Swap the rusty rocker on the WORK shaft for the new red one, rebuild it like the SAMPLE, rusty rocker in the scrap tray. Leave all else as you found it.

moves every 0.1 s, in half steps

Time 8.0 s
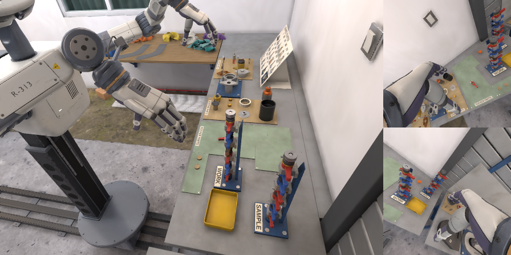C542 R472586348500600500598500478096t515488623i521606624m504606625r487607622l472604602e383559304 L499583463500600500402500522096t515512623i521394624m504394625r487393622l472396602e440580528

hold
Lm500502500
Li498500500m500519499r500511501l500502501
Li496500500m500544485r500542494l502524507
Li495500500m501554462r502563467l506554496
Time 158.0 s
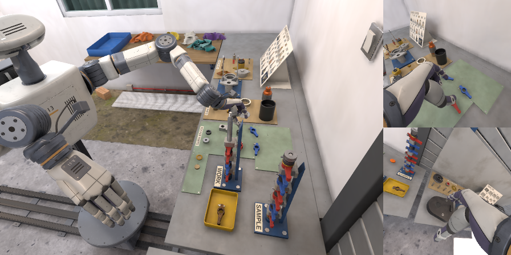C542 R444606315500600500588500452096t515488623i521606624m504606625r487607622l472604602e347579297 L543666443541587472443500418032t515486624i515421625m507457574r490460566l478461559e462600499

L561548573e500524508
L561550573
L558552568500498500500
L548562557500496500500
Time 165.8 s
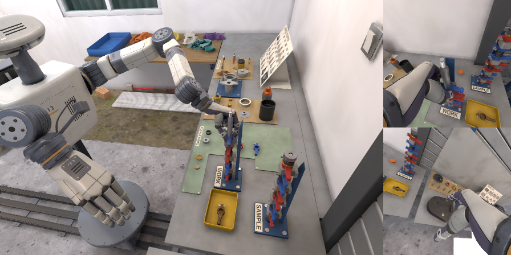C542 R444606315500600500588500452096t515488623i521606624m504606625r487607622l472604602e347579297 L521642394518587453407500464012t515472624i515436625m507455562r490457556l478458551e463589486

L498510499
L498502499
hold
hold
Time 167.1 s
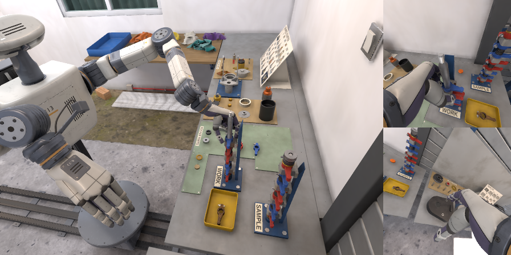C542 R443606315500600500588500452096t515488623i521606624m504606625r487607622l472604602e347579297 L521644394518587454407500464027t515484624i515427625m506457570r490459562l478460556e463589486

L504500501i500493501m500500505r500499503l500500503
Li500492501r500500502l500500502
Li500491501m500500502r500500502l501501502
Li500490500l501500501
Lr500501501l501500501
L505496504i500489500r500501501
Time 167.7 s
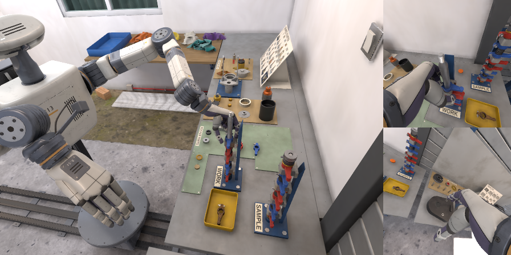C542 R443606315500600500588500452096t515488623i521606624m504606625r487607622l472604602e347579297 L520644394517587454407500464028t515484624i515426625m506457574r490459565l479461559e463589486

L501482511i500488501
L498466522
L488454542i500491500
L482456564i500504500
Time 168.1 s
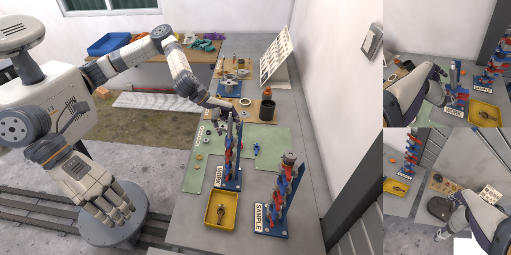C542 R444607315500600500588500452096t515488623i521606624m504606625r487607622l472604602e347579297 L519637400518587453407500464034t515485624i515414625m506457574r490460566l479461559e462587491

L491486583i500507500
L510524592500498500500i500507500e478518577
L527554589500496500500e482528565
L538564581500496500500e485534554
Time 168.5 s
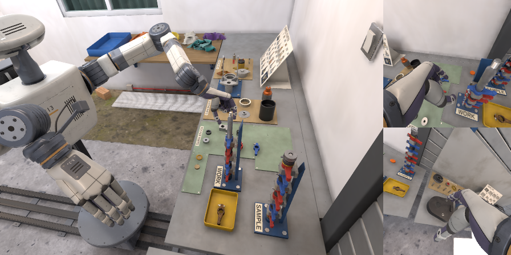C542 R444606315500600500588500452096t515488623i521606624m504606625r487607622l472604602e347579297 L522642418519587454407500462030t515485624i515422625m506457574r490460566l479461559e458590506

L539570577500496500500e487538546
L539568577500496500500e486534542
L536568579500496500500e485532537
L536566579500496500500
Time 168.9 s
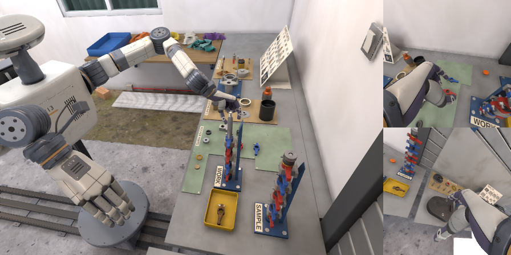C542 R444606315500600500588500452096t515488623i521606624m504606625r487607622l472604602e347579297 L530656434520587454408500460030t515485624i515422625m506457574r490460566l479461559e455597515

L537566577500496500500
L539568577500494500500
L539568577
L537568575500496500500e492520514
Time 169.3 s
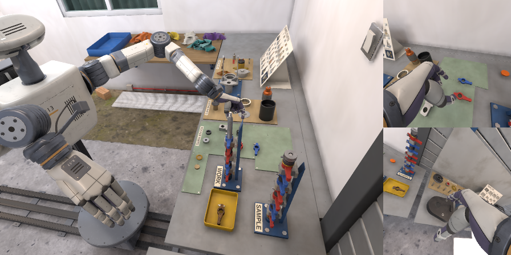C542 R444606315500600500588500452096t515488623i521606624m504606625r487607622l472604602e347579297 L538670450521587455410500457030t515485624i515422625m506457574r490460566l479461559e452604520

L532570565500496500500e499518504
L526576555e502522499
L516580538501498498500e506528493
L510578524501498498500e512528487
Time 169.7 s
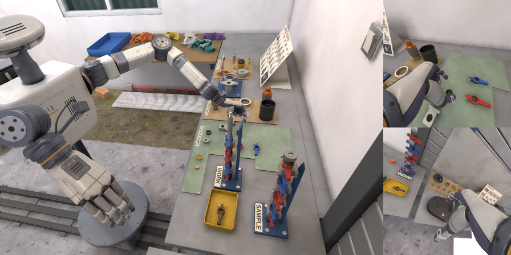C542 R444606315500600500588500452096t515488623i521606624m504606625r487607622l472604602e347579297 L542686461522587455410500456030t515485624i515422625m506457574r490460566l479461559e452608520

L506564510
L503548503
L500526500
hold
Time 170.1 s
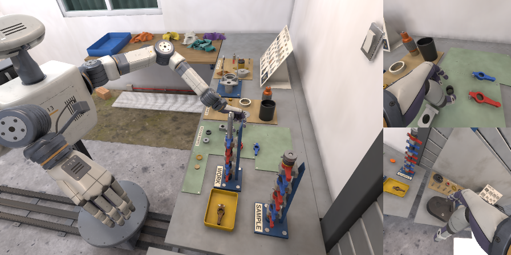C542 R444606315500600500588500452096t515488623i521606624m504606625r487607622l472604602e347579297 L543695462522587455410500456030t515485624i515422625m506457574r490460566l479461559e454613518

hold
L500500500
L500502500t500496500i500505500
L500512500
L499524498t500496500i500505500
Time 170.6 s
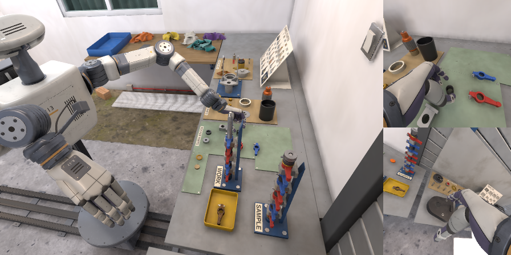C542 R444606315500600500588500452096t515488623i521606624m504606625r487607622l472604602e347579297 L543696462523587455411500455025t515481624i515426626m506457574r490460566l479461559e454613517

L499530498t500496500i500505500
L498528499i500505500
L499522502t500497500i500505500
L500516500t500497500i500506500
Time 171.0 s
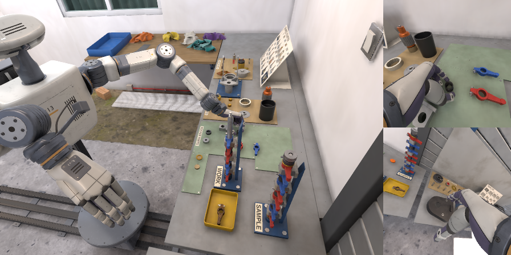C542 R444606315500600500588500452096t515488623i521606624m504606625r487607622l472604602e347579297 L543702461523587455410500455018t515478624i515432626m506457574r490460566l479461559e455616516

Lt500496500i500506500
L500502500i500506500
Lt499496500i500506500
Lt499496500i500506500
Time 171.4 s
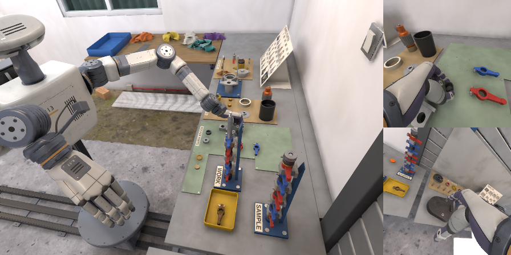C542 R444606315500600500588500452096t515488623i521606624m504606625r487607622l472604602e347579297 L543702461523587455410500455012t515475624i515438626m506457574r490460566l479461559e455617515

Lt500499500i500503499
Lt501493498i501508497m500500498r500500499l500500499
Lt502487496i502513495m500500497r500500497l500500497
Lt501485496i502513495m500500497l501500497
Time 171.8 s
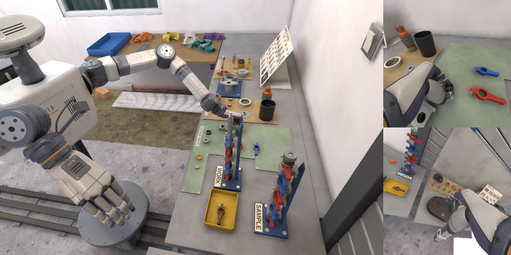C542 R444606315500600500588500452096t515488623i521606624m504606625r487607622l472604602e347579297 L543702461523587455410500455011t515474624i516440625m506456572r490460564l479461557e455617516

Lt501485496i502514495m500500497r500500497
L500498500m500500497r500500497l501499498
L500482500i502513496m500500497l500500498
L500458500m500500497r500500497l500500498e495472511
L499430496t502485497m500500497l500500498e491462518
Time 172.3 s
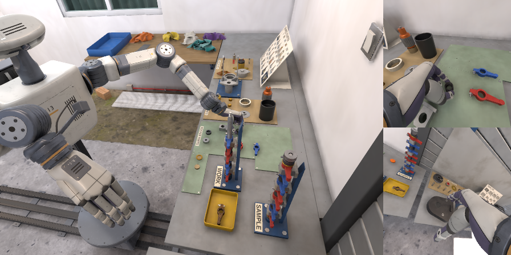C542 R444606315500600500588500452096t515488623i521606624m504606625r487607622l472604602e347579297 L543698461523587455410500455010t515473624i515440625m506456568r490460560l479461554e455614517

L496410491t502486497i502514495m500500497r500499497l500499498e484470527
L493398479e483474524
L490396470m500500497r500499498l500499498
L487400459
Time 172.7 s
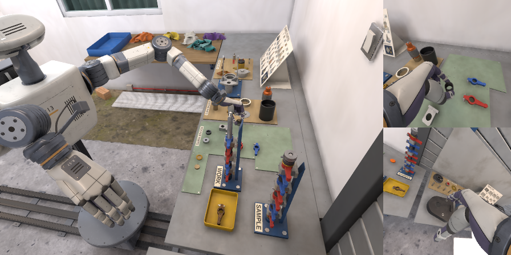C542 R444606315500600500588500452096t515488623i521606624m504606625r487607622l472604602e347579297 L541679458523587455411500455010t515473624i515440625m506456565r490459557l478459552e452608521

L486402453
L485404450m500499499r500499499l500499499
L483404448e506466487
L483404450e507462483
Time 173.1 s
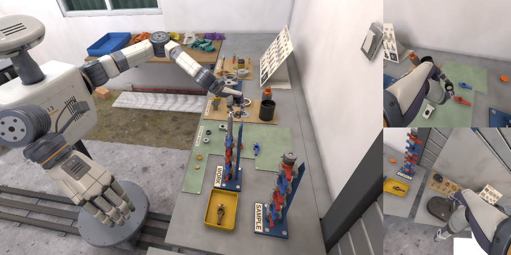C542 R444606315500600500588500452096t515488623i521606624m504606625r487607622l472604602e347579297 L538658448523587455411500455011t515473624i515440625m507455563r490458556l478458551e452602521

L483406450
L483406450
L483406450
L485404450e511460468
